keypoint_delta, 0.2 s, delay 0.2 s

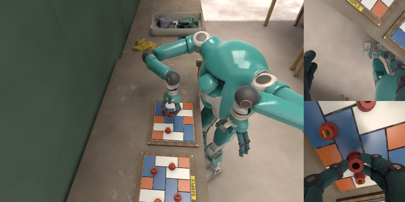R 60 905 772, -5 99 -12, 94 1 -33, 16, tips 0 -16 145, 12 16 146, -12 17 146. L 278 711 462, 0 100 0, -46 0 89, 126, tips 0 75 145, 12 -74 147, -12 -74 147. Base. Camera 995, -4 72 69, 100 5 0

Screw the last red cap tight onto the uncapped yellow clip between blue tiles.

R558500452520500483495500502t500515494i500488496m500488496 L500500500500499500500500500 B500500500
